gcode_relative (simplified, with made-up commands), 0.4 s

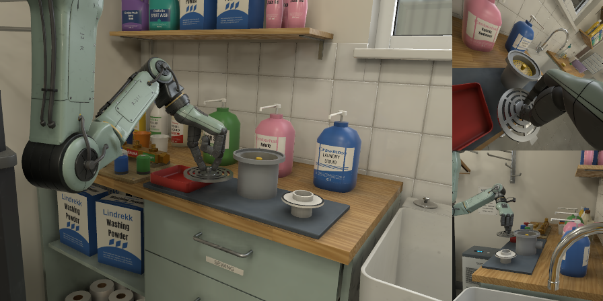R 418 53 1007, 4 -4 -100, 76 -64 6, 3, tips 20 40 149, 22 71 150, 8 54 76, -14 51 68. Camera -179 -670 1265, 65 72 -23, 75 -66 4

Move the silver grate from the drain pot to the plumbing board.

G91 G1 X17.8 Y-5.2 Z-58.7 A0.1 B-0.3 C-7.2 S0.0
